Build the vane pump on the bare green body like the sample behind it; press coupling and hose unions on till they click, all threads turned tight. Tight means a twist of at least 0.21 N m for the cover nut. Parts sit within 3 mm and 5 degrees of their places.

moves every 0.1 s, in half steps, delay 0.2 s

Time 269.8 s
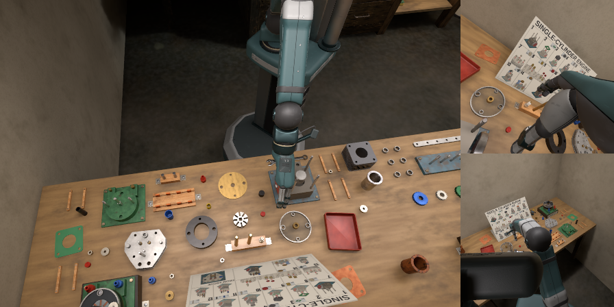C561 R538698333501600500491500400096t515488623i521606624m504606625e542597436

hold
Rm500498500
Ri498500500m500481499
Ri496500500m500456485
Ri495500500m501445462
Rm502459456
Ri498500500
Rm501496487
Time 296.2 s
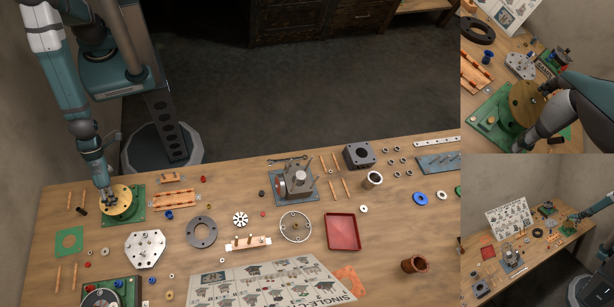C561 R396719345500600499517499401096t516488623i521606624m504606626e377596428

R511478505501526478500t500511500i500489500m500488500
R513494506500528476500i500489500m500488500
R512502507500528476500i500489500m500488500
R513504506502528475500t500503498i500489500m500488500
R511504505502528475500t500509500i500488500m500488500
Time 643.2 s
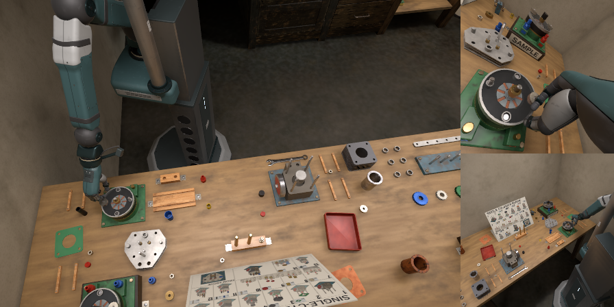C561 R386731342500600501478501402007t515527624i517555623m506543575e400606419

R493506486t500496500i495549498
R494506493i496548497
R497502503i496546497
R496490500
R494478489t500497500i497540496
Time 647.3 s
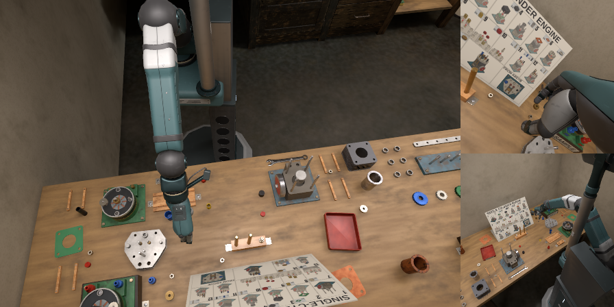C561 R474705303500600498510498400025t515519624i515574626m506543575e460608408

B429496550
B429496550
B431497547
B436497543
B440497543
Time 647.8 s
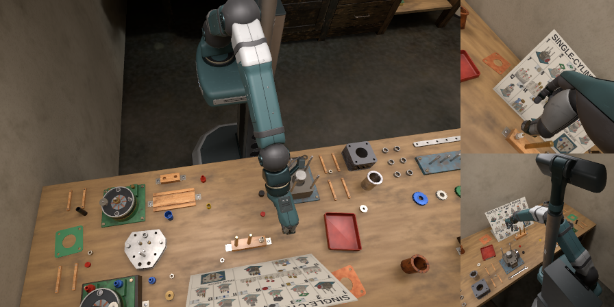C561 R544705310501600499529498404025t515519624i515574626m506543575e510608410

B445497539
B450498533
B458498528
B466499523
R496500498 B474499518
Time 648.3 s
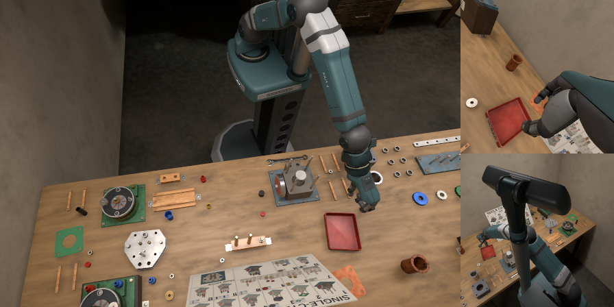C561 R600705325501600499543498410025t515519624i515574626m506543575e551608419

R496500498 B482499512
B491499506
hold
hold
hold
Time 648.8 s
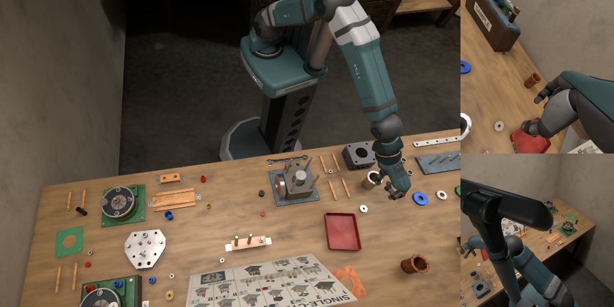C561 R620705333501600498548498412025t515519624i515574626m506543575e566608424

hold
hold
hold
hold
R500528500 B500500500
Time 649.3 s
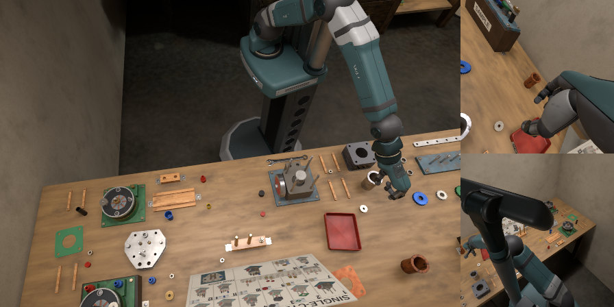C561 R620705333501600499548498412025t515519624i515574626m506543575e566608424

R501560498
R502584496
R503596497
R503602497
R503602497
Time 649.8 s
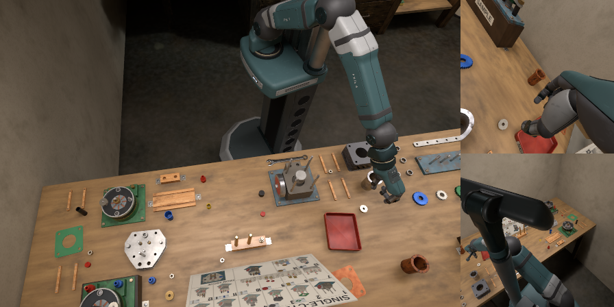C561 R620718333501600499548499412025t515519624i515574626m506543575e569616419

R501598498
R501590498
R500572500
R500548500
R500524500
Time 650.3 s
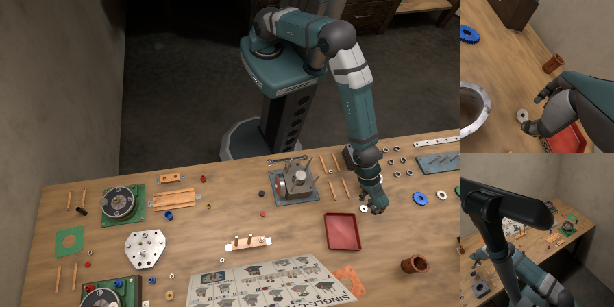C561 R621744332501600499548499412025t515519624i515574626m506543575e573632412

hold
hold
hold
Rt500505500i500495500
hold
Rt500505500i500495500
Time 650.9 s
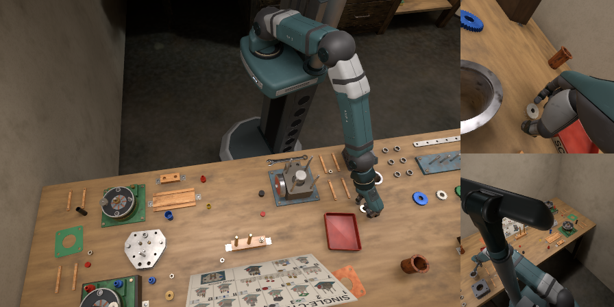C561 R621749332501600499548498412023t515520624i515574626m506543575e573634411

Rt500504500i500494500
Rt500504500i500494500
Rt500504500i500494500
Rt500499500i500498500
Rt500504499i500494498m500500499
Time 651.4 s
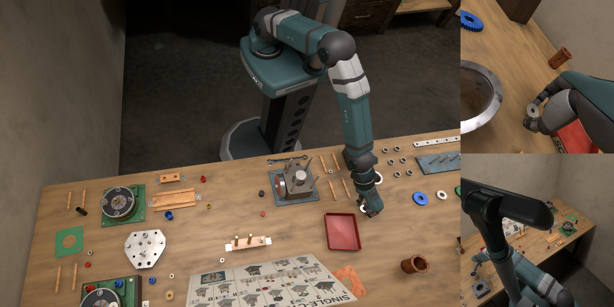C561 R621749332501600499548498412014t515526624i515566626m506543575e573634411

Rt501510498i501490497m500500497
Rt501514496i501487496
R498484504m500500497
R493456510t501514496i502487496m500500497
R488430517t501513497m500500497
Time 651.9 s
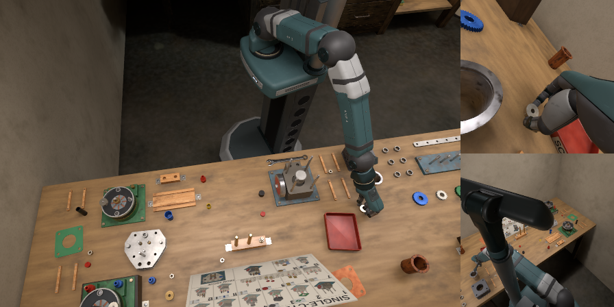C561 R621748332501600499548498412012t515527624i515564625m506543572e573633411

R480414526m500500497
R477404532
R476402535m500500497
R476402535500502500500
R475404533m500500497
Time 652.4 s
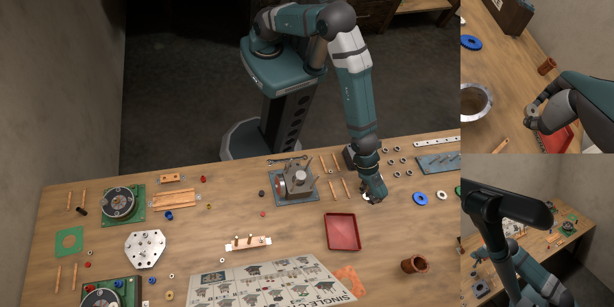C561 R617728338501600498548498412012t515527624i515564625m506543568e569618418

R475404533
R475404533m500501498
R478414530
R483432523
R489456515
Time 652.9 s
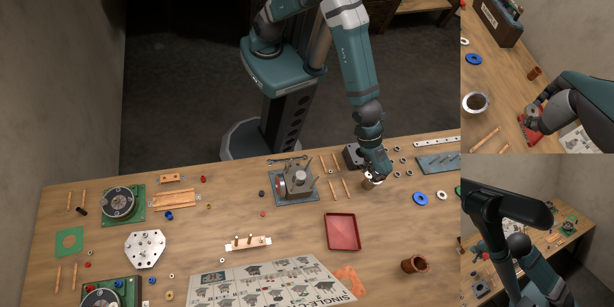C561 R610703347501600497547497412012t515527624i515564625m506544564e561599432

R495482507
hold
hold
hold
B502500498
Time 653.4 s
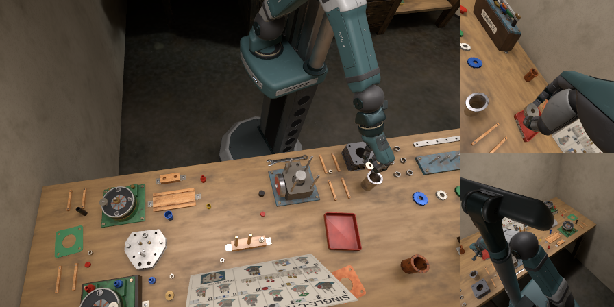C561 R608695350501600498547498412012t515527624i515564625m506544564e557593439

B509500491
B519500481
B529499472
R494498499501502498500 B538499464
Rt500513497m500501499 B547498457
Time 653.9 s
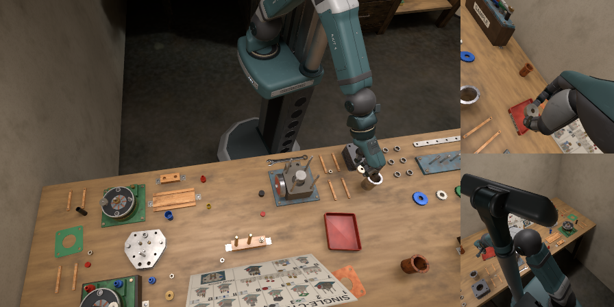C561 R594695344500600498542498409012t515527624i515564625m506544564e548593436

B554498449
B560497442
B564497437
B567496434
R497498501 B569496432
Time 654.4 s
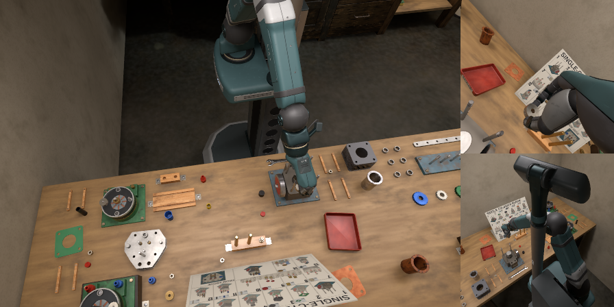C561 R544695331501600498525498403013t515527624i515564625m506545563e519593430

B569496432
B569496433
B565496435
B561496439
B555497446
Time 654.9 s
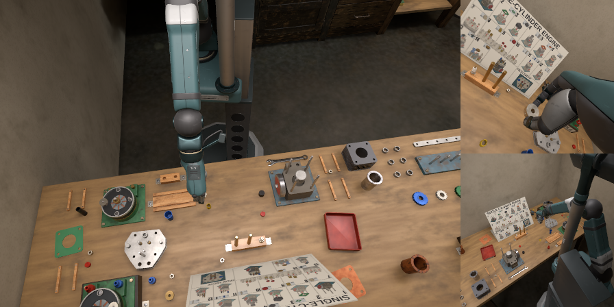C561 R462695328500600498497498400013t515527624i515564625m506545563e461593431

B549497453
R502500501 B540498461
B532498470
B523499480
B513499489
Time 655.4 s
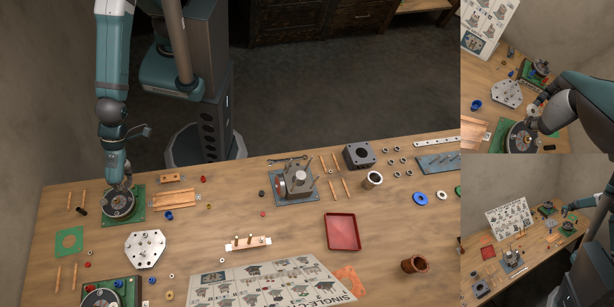C561 R413695337500600498481498402013t515527624i515564625m506545563e429593439

R503500499
hold
hold
R497498501
hold
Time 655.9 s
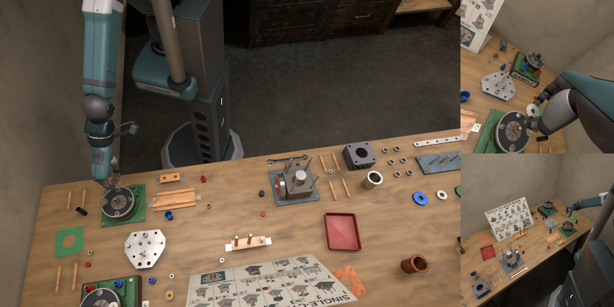C561 R408695339500600498479498402013t515527624i515564625m506545563e426593440

hold
hold
hold
R500524500 B500500500
R501550498
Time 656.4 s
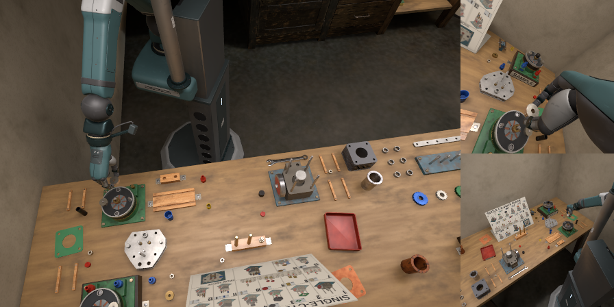C561 R408695339500600498479498402013t515527624i515564625m506545563e425593440

R500574496501502498500
R500584496
R500588496501502498500
R500584496
R501568498
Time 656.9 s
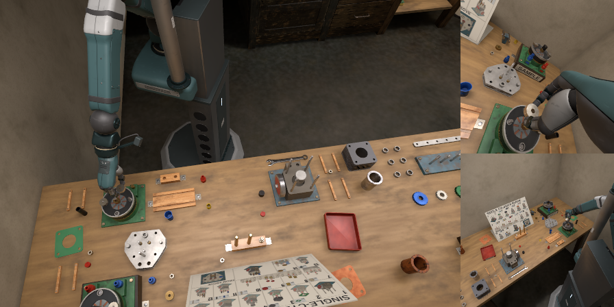C561 R408712338501600498478499402013t515527624i515564625m506545563e424599433

R500550500500500500500
R500526500
hold
hold
hold
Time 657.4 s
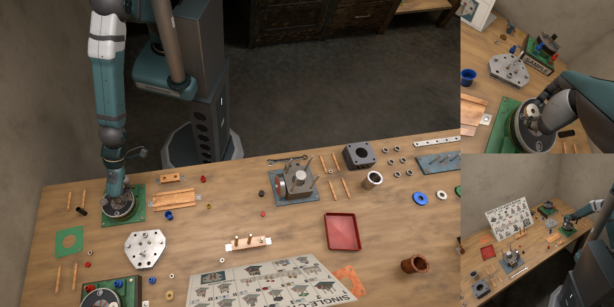C561 R408726337501600499478499403013t515527624i515564625m506545563e422607424

R501506503500498500500
R500512504499498502500
R499516502499498502500
R500514500
R500514500
R499514502
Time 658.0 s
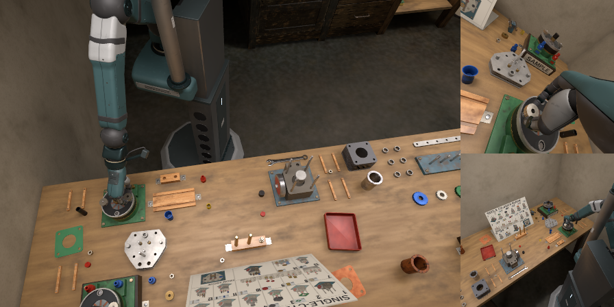C561 R408729338500600499479499402013t515527624i515564625m506545563e422609423

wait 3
R500502500t500510498i502490498
Rt500503499i501497499
Rt500499500i500501500
Rt500497500i499503500
Rt500496500i500504500
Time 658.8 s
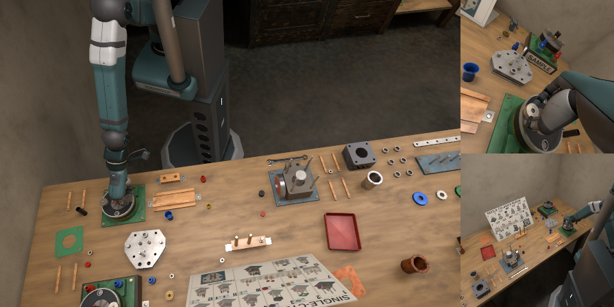C561 R408730338500600499479499402014t515527624i516565625m506545563e422610422

Ri500503500
Ri500503500m500499503
Rm500499506
hold
R501502503m500500506
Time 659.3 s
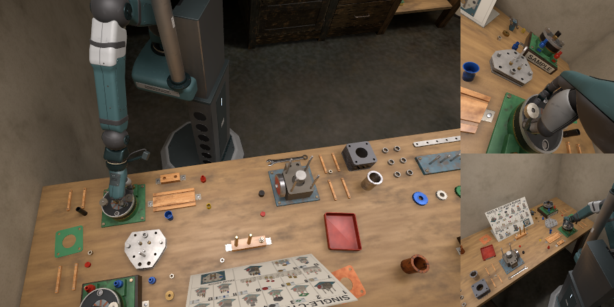C561 R408731338500600499479499402020t515523624i515570625m506545564e422610422

R499504502m500500502
R482504492499502502500m500500502
R466502483499504502500m500500502
R484500486500502500500
R514500493500498500500t500501500m500500502
